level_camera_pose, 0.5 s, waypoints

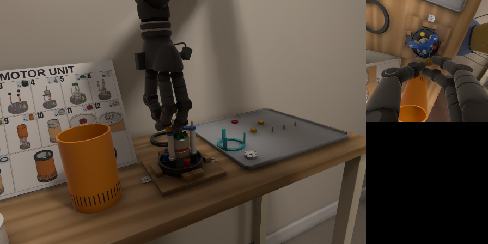R -50 170 496, 1 100 0, 60 0 -80, 0, tips 0 -14 174, 15 19 178, -15 -1 171. Base. Camera 307, -2 32 95, 100 7 0
R488543374501600500560500420000t500500500i500500500m500500500 B500500500

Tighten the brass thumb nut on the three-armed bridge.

R487543375501600501481501402000t500507497i500490497m500501501
